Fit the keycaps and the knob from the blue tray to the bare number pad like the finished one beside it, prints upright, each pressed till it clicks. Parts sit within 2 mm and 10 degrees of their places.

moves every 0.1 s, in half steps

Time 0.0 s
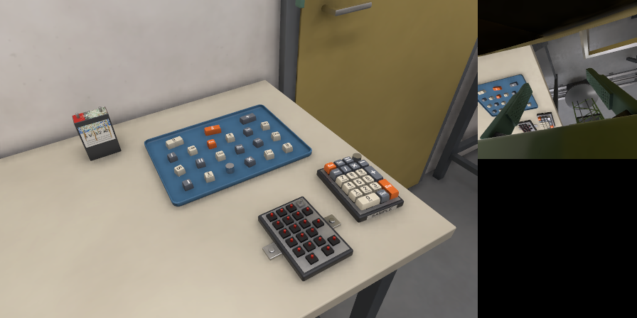C541 R544562461500600500590500544104e608444382

hold
B500500503
B500498511
B500496522
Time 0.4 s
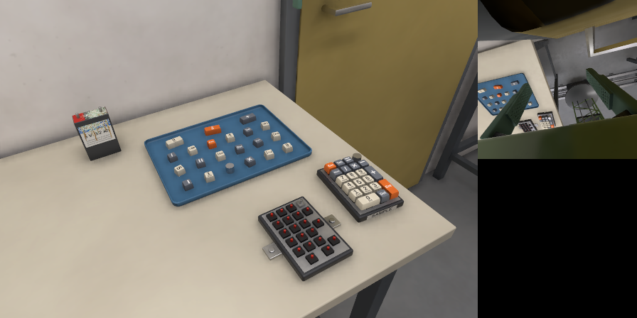C541 R542562459500600500589500545104e608444381

B500495534
B500494544
B500492553
B499490561
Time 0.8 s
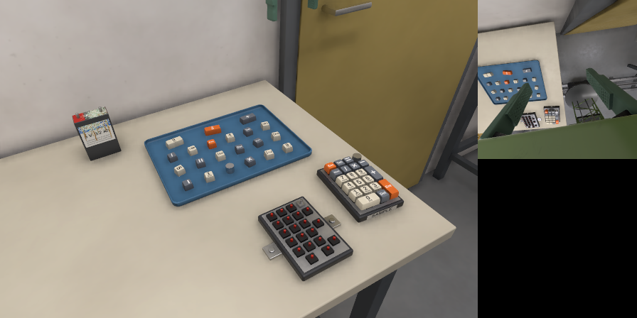C541 R523562441500600500582500558104e600444374

B498489567
B498488573
B497488576
B496488578
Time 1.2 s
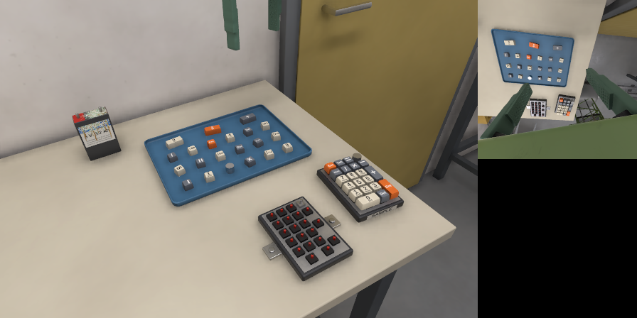C541 R501562406500600500567500574104e592444359

B496488579
B495488578
B495489575
B495490570
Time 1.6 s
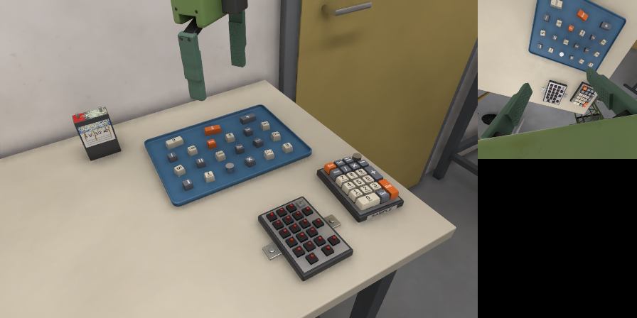C541 R487562366500600500548500588104e586444341

B494491564
B494493557
B495494549
B496495539
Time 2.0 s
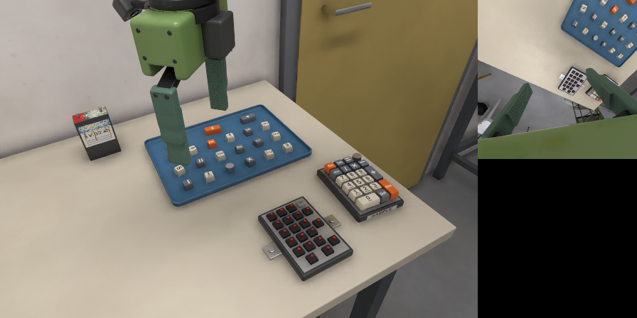C541 R484562335500600500533500594104e586444325

B497497528
B498499517
hold
hold
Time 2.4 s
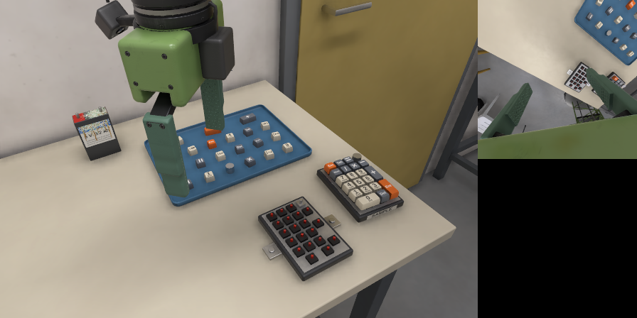C541 R484562327500600500529500596104e586444320

hold
hold
R502500502500500500496
R505502515500504500500
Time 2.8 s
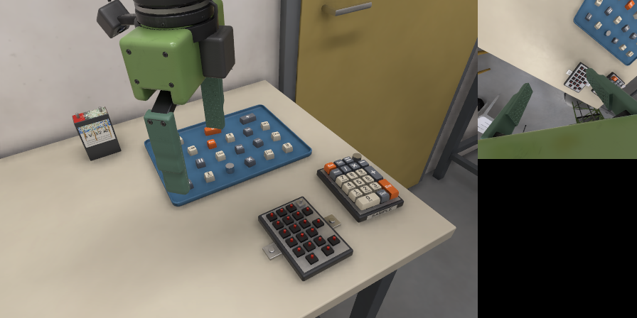C541 R484562327500600500529500596100e586444320

R508506532500510500486
R513512556500516500500
R518520573500522500485
R518528583500524500500
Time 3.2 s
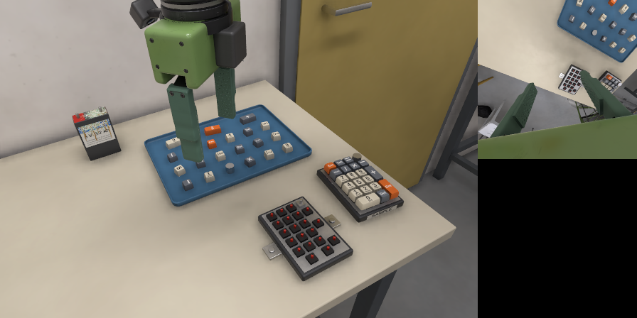C541 R488565340500600500542500591078e587444325

R512534584500526500485
R508538583500526500500
R504540582500526500485
R500544582502526500500
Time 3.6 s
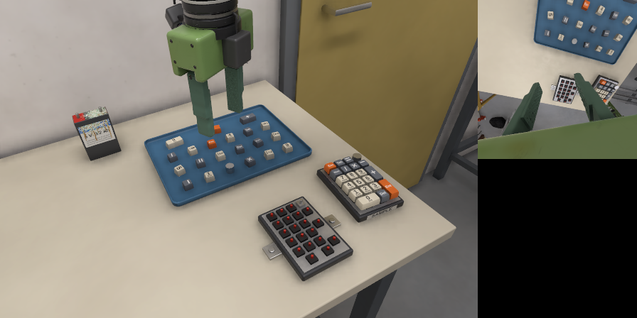C541 R489574358500600500559500581056e584447335

R496546579502526500484
R491548576500526500500
R489550573500526500484
R486554571500526500500
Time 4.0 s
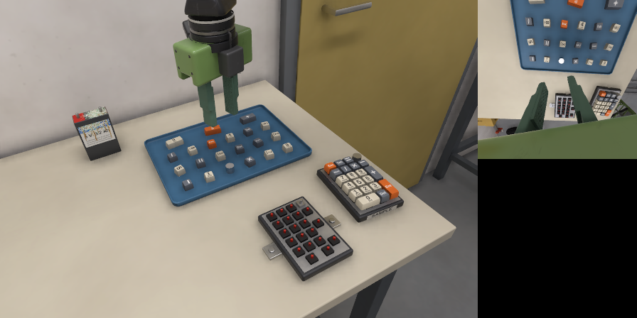C541 R487585375500600500573500568032e577453344

R482554568502526500489
R481558566502526500500
R482560562500526500500
R480560559500526500500
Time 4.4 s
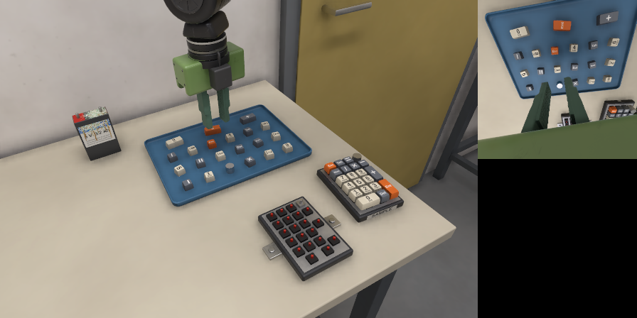C541 R484595387500600500584500554026e569461354

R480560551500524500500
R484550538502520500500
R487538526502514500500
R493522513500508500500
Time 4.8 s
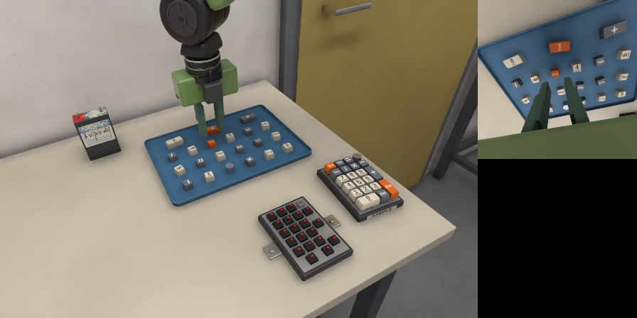C541 R480606396500600500591500541026e562469361

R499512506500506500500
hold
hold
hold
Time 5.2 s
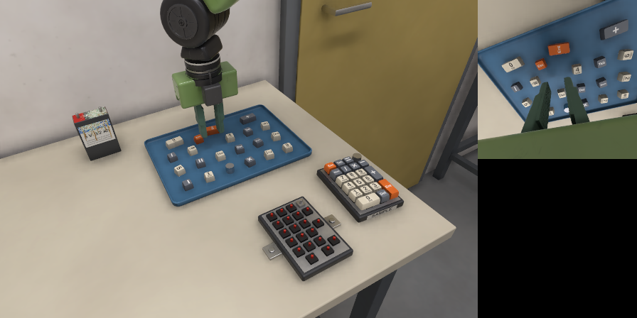C541 R480608396500600500592500538026e561470362

R500500500
hold
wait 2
R482504511500492502497
R465508524500486502500
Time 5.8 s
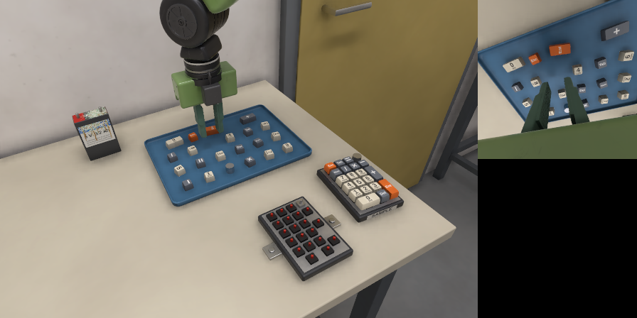C541 R479608397500600500591500541025e560471362

R451516531500484500500
R451516531500482500500
R463516523500486500500
R479512514500492500500
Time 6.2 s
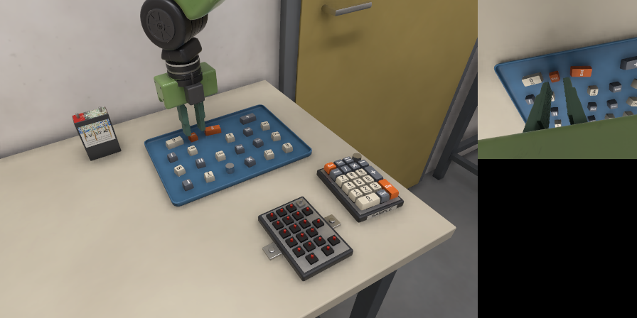C541 R469611404500600500586500551023e554479366

R491506504
hold
hold
hold
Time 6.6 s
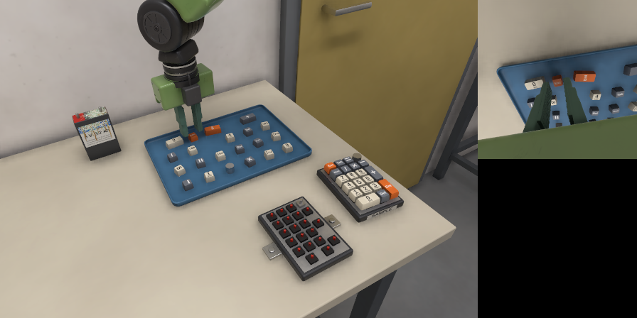C541 R468612404500600500585500552023e553480367

hold
R500510500
R502520500
R500518500
R500506500
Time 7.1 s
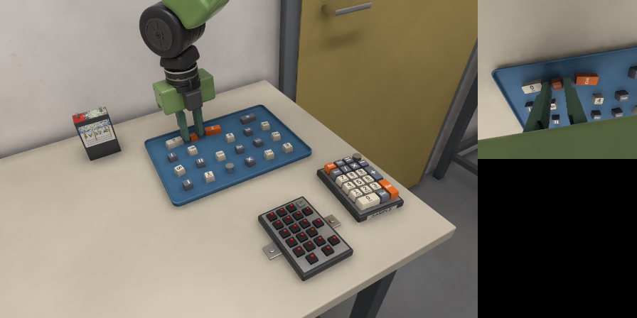C541 R468615404500600500585500552023e552481367

hold
R500500500500500500477
R500500500
hold
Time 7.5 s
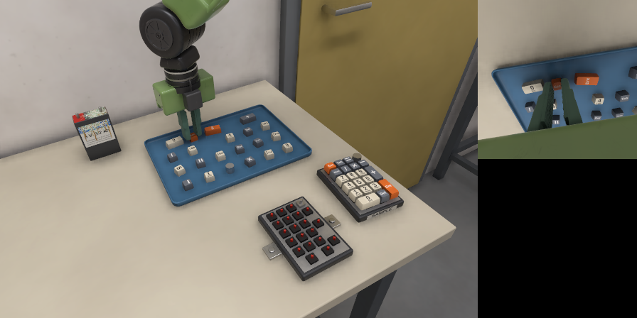C541 R468615404500600500585500552015e552481367

hold
hold
hold
R500496500
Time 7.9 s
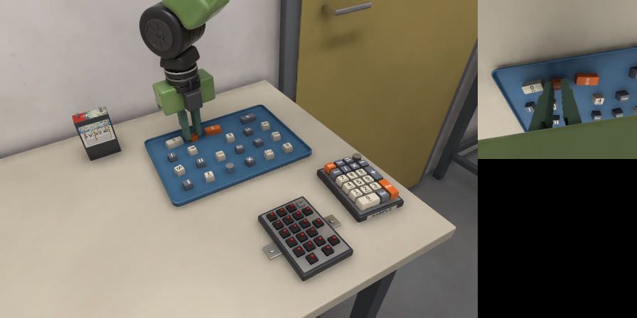C541 R468615404500600500585500552014e552481367

R500488500
R505476493
R512468480
R524464462500502500500
